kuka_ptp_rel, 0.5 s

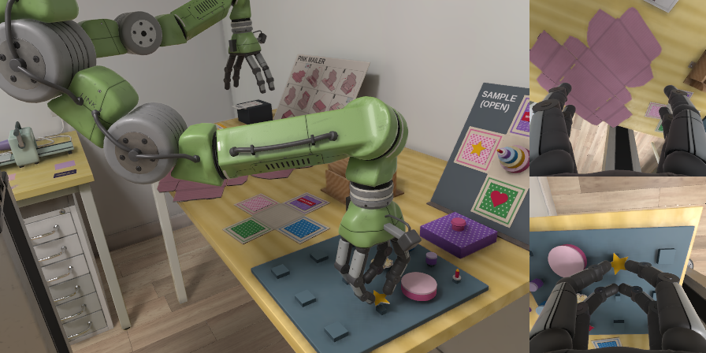R joints 34 -7 38 65 141 117 -70, 420 -423 50, 0 0 -100, -100 5 0, 18, tips 19 -16 146, 18 18 147, -18 8 143, -18 -6 143. L joints 9 9 68 33 125 141 -135, 576 271 249, 0 0 -100, 31 -95 0, 126, tips 18 74 147, 18 -74 147, -18 -74 147, -18 74 147. Torso joints 815. Base. Camera 58 -827 476, 40 83 -39, 87 -48 -10

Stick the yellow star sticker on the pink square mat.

R: PTP_REL {A1 -13.68, A2 -9.90, A3 5.57, A4 9.53, A5 -5.06, A6 8.08, A7 6.72}
R: GRIP(3.0)
L: PTP_REL {A1 -0.05, A2 0.10, A3 -0.09, A4 -0.04, A5 0.00, A6 -0.03, A7 0.06}
